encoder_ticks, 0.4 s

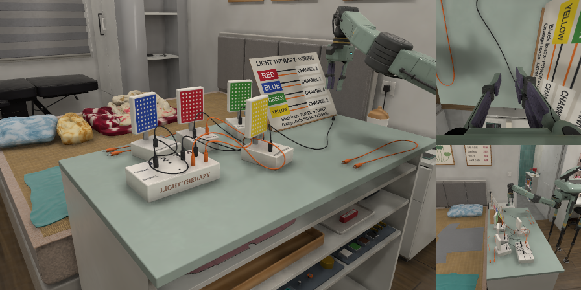R joints -23 111 86 62 76 107 -135, 825 -88 1017, -1 9 -100, 100 7 0, 28. Torso joints 618. Base. Camera 63 1051 1272, 74 -57 -36, -61 -80 1
1785,3316,3028,2759,2911,3265,507,28,618,0,0,2048

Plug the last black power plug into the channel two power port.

1962,3278,3074,2546,2930,3219,373,28,618,0,0,2048
